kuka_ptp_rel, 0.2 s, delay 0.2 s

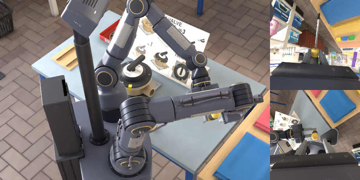R joints 8 4 6 87 10 89 -2, 396 -216 431, 0 50 -87, 0 -87 -50, 56. L joints -22 32 11 106 50 33 80, 397 -147 315, 0 -83 -56, 100 0 0, 26. Torso joints 566. Base. Camera -53 -1060 1540, 12 67 -73, 97 -23 -5

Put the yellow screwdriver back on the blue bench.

L: GRIP(0.0)
SET_base({forward 5.5, left -11.8, turn_left -2.90})
